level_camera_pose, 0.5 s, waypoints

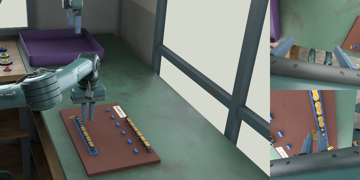R -121 670 1128, 0 100 0, -93 0 -37, 13. L -224 460 1514, 0 100 0, 39 0 -92, 110. Base. Camera 727, 3 44 90, 100 -7 0
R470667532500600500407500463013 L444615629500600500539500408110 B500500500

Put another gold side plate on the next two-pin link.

R464669531499600500407499463000
